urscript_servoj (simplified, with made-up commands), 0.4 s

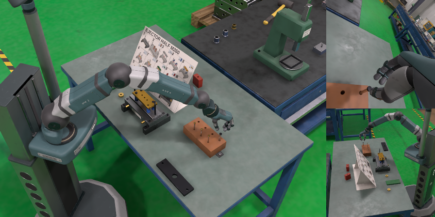R joints -24 48 74 21 0, 703 299 139, -1 0 -100, 92 40 -1, 17, tips 15 31 124, 24 62 125, 6 63 125. Torso joints 644. Base. Camera 809 -815 1411, -23 65 -72, 95 32 -1
servoj([-0.4136, 0.8379, 1.2980, 0.3665, 0.0005])
rq_move(210)
set_thumb([0.015, 0.031, 0.124])
set_index([0.024, 0.062, 0.125])
set_middle([0.006, 0.063, 0.125])
set_torso([0.644])
set_base([0.000, 0.000, 0.0000])

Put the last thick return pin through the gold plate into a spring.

servoj([-0.4107, 0.8446, 1.3049, 0.3461, -0.0010])
set_base([0.000, 0.000, -0.0002])
